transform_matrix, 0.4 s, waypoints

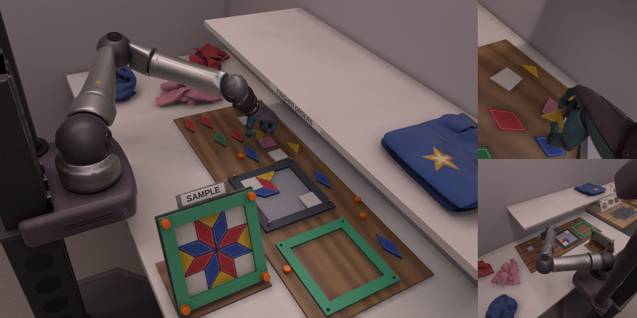R 592 105 52, 1 0 -100, 100 2 1, 18, tips 17 24 107, 18 68 108, 6 45 65, -10 41 58, -22 42 52. Base. Camera -6 -810 851, 38 67 -64, 89 -45 7
matrix: -0.024 1.000 0.005 0.592 1.000 0.024 0.002 0.105 0.002 0.005 -1.000 0.052; gripper: 0.018; thumb: 0.017 0.024 0.107; index: 0.018 0.068 0.108; middle: 0.006 0.045 0.065; ring: -0.010 0.041 0.058; little: -0.022 0.042 0.052
base: 0.000 0.000 0.000

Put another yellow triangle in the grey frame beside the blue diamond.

matrix: -0.024 1.000 0.002 0.517 1.000 0.024 -0.001 -0.038 -0.001 0.002 -1.000 0.051; gripper: 0.002; thumb: 0.017 0.028 0.105; index: 0.018 0.064 0.106; middle: 0.006 0.044 0.065; little: -0.021 0.041 0.053
